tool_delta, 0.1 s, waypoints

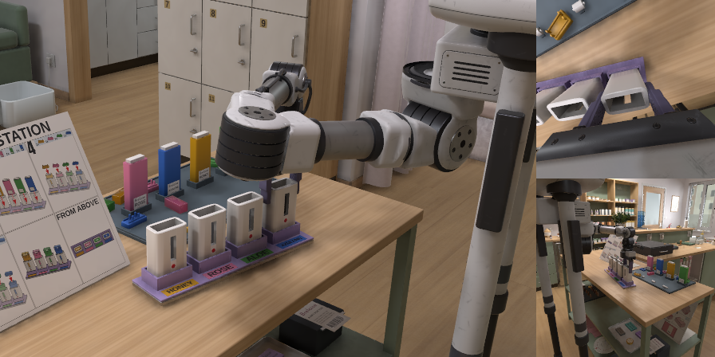R 50 594 1332, 0 100 0, 74 0 68, 66. Base. Camera 702, 2 39 92, 100 -5 0

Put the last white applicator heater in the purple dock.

R500500508500500501490 B500500500
